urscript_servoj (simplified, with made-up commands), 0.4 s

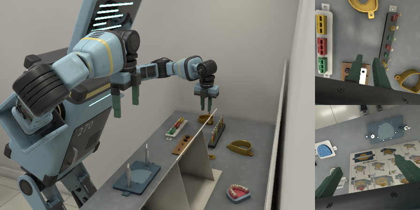R joints 152 37 -85 116 -51 100 -96, 339 -135 336, 0 0 -100, 0 100 0, 110. L joints 103 75 -68 105 -97 104 114, 449 469 137, 1 13 -99, 100 -8 0, 22. Torso joints 424. Base. Camera 795 -964 693, -36 86 -35, 92 39 0
right: servoj([2.6543, 0.6517, -1.4896, 2.0248, -0.8891, 1.7449, -1.6828])
right: rq_move(0)
left: servoj([1.7959, 1.3106, -1.1883, 1.8410, -1.6902, 1.8173, 1.9885])
left: rq_move(203)
set_torso([0.424])
set_base([0.000, 0.000, 0.0000])

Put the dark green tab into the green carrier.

right: servoj([2.6567, 0.6513, -1.4882, 2.0242, -0.8868, 1.7461, -1.6817])
left: servoj([1.7716, 1.1549, -1.2321, 1.5664, -1.6749, 1.6992, 1.9759])
set_torso([0.423])
set_base([0.000, 0.000, -0.0001])
